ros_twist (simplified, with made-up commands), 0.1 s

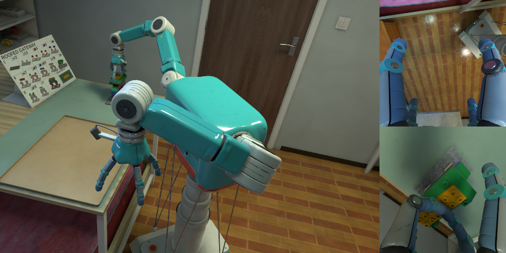R 158 -762 926, -1 -1 -100, 81 -59 -1, 0, tips 0 -3 110, 77 0 121, 0 5 111, -75 0 122. L 451 315 1180, 0 0 -100, 1 -100 0, 126, tips 0 73 123, 73 0 123, 0 -73 123, -73 0 123. Base. Camera 631 818 1702, -45 -70 -55, -88 46 14

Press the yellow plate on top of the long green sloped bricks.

right_twist: {linear: {x: 0.000, y: 0.000, z: 0.000}, angular: {x: 0.00, y: 0.00, z: 0.00}}
right_gripper: {position: 0.000}
right_thumb: {thumb_x: 0.000, thumb_y: -0.044, thumb_z: 0.007}
right_index: {index_x: 0.055, index_y: 0.000, index_z: -0.029}
right_middle: {middle_x: 0.000, middle_y: 0.045, middle_z: 0.023}
right_ring: {ring_x: -0.042, ring_y: 0.000, ring_z: -0.022}
left_twist: {linear: {x: 0.000, y: 0.000, z: 0.000}, angular: {x: 0.00, y: 0.00, z: 0.00}}
left_gripper: {position: 0.126}
left_thumb: {thumb_x: 0.000, thumb_y: 0.000, thumb_z: 0.000}
left_index: {index_x: 0.000, index_y: 0.000, index_z: 0.000}
left_middle: {middle_x: 0.000, middle_y: 0.000, middle_z: 0.000}
left_ring: {ring_x: 0.000, ring_y: 0.000, ring_z: 0.000}
cmd_vel: {linear: {x: 0.000, y: 0.000}, angular: {z: 0.00}}
